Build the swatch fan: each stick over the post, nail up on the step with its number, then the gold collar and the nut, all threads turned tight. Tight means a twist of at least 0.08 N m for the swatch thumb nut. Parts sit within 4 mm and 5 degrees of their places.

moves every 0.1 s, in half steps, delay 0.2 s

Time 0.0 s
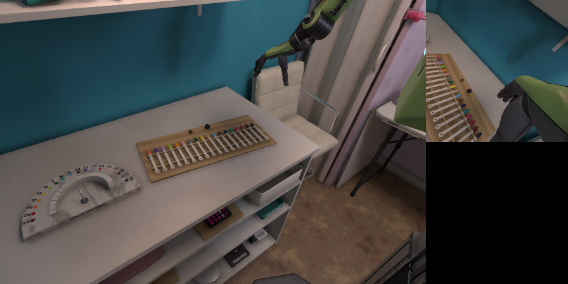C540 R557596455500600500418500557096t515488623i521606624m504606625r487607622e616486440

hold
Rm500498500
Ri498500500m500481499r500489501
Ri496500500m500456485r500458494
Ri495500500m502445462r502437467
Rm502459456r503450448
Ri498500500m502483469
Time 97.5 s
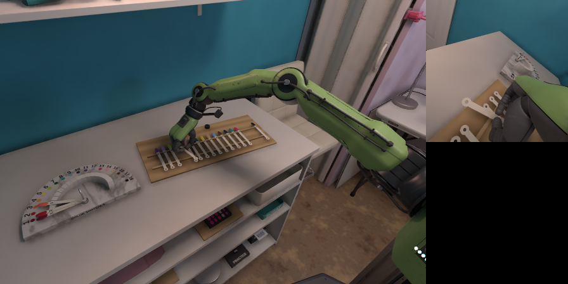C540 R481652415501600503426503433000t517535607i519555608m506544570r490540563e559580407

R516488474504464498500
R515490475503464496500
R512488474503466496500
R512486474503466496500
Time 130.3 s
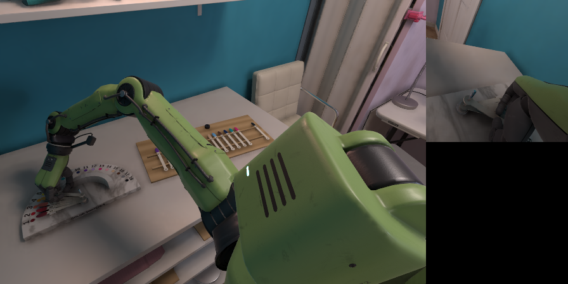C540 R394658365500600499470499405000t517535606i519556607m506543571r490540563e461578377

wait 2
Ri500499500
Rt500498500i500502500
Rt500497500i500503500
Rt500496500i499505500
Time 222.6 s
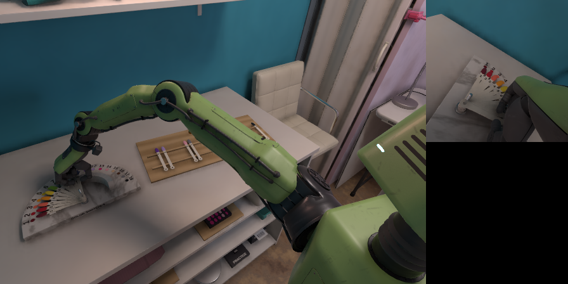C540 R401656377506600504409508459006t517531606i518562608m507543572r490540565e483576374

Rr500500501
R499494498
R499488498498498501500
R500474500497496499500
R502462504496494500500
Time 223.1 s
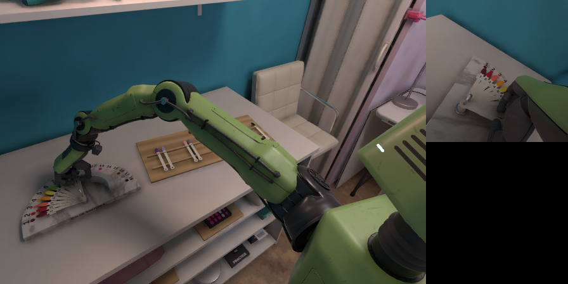C540 R401654376506600504409507458006t517532606i518562608m507543574r490540566e483575374

R505450524493498503500
R510450548490502507500
R519478566490506507500
R528510573493510503500
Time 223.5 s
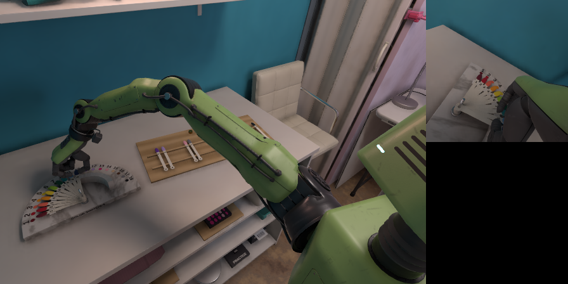C540 R402645381504600499410503457006t517532606i518562608m507543574r490540566e487574377

R533522577492510502500
R531514574495510503500
R523506547496506502500
R508500516
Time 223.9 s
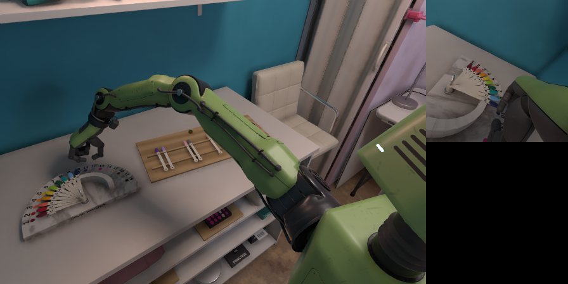C540 R408648397501600493407498463006t517532606i518562608m507543574r490540566e493579386

hold
hold
hold
hold
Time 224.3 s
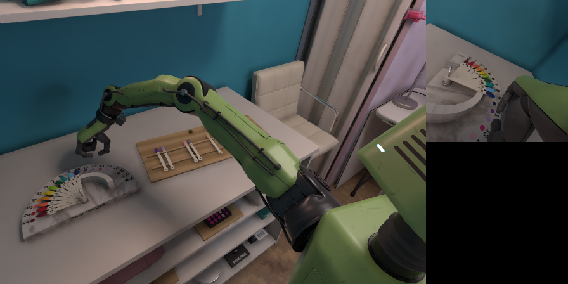C540 R408648399501600492407498464006t517532606i518562608m507543574r490540566e493580387

B497500500
B487500500
B472500500
B458500500
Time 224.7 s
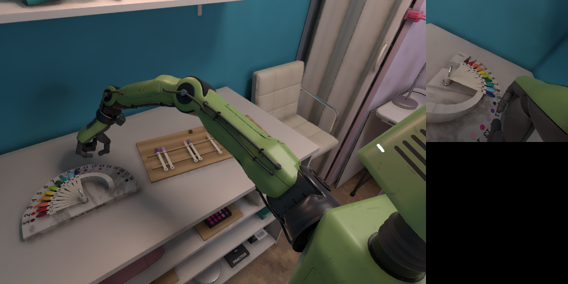C540 R410648399501600492407498464006t517532606i518562608m507543574r490540566e495580388

B448500500
B441500501
B438500501
B439500501
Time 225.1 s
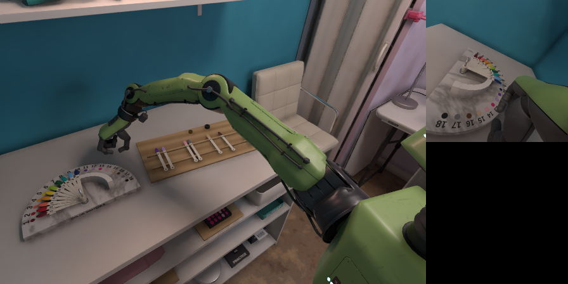C540 R430648406501600492407498464006t517532606i518562608m507543574r490540566e515580394

B445500501
B454500501
B466500501
B480500500
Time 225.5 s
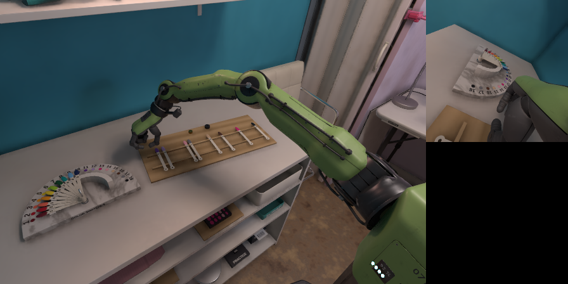C540 R453647413501600492407498464006t517532606i518562608m507543574r490540566e537580401

hold
hold
hold
hold
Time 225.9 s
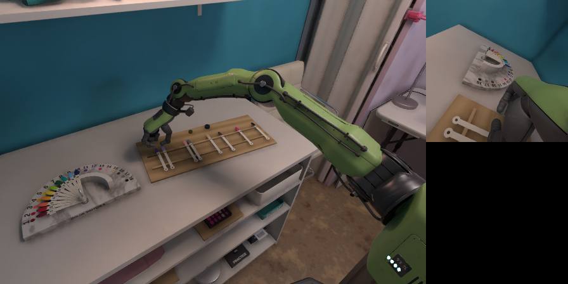C540 R457648414501600492407498464006t517532606i518562608m507543574r490540566e542580402

hold
hold
hold
R505532502500506500500
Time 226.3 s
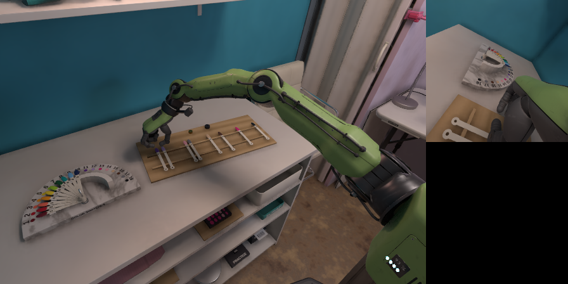C540 R457648414501600492407498464006t517532606i518562608m507543574r490540566e542580402

R512562503501510502500
R512566503504506505500
R504548500509500505500
R501532497510500502500
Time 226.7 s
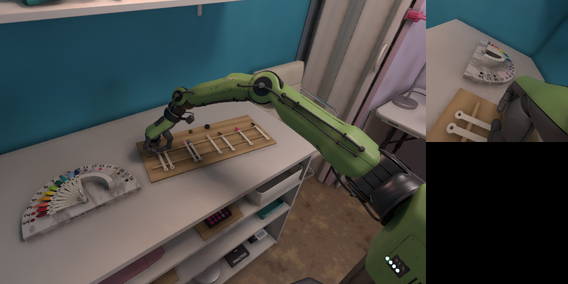C540 R459657415499600493405497468006t517532606i518562608m507543574r490540566e543583405

R499524498507502501500
R500518500503504501500
R500512500501504502500t500498500i500502500
R502506499
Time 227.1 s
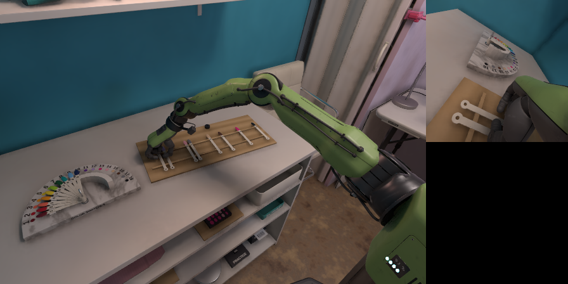C540 R459663415498600498405497469006t517532606i518562608m507543574r490540566e543584405

R504504500500498500500t500496501i500503500
Rt500496501
R503502501t500496501
R503500501500498500500
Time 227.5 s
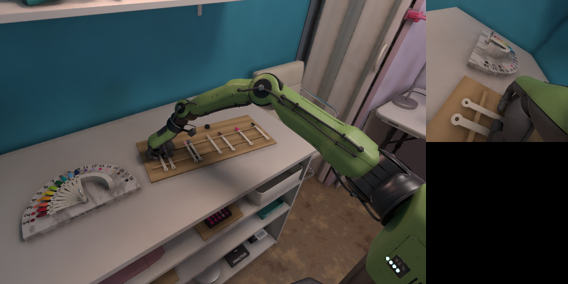C540 R459664415498600499405497469009t518530606i518565608m507543574r490540566e543584405

R503496501500496500500t500498501
R502492499
R502490499498498501500t500502501i500498500
R499494498t500502499i500498499m500500499r500500499
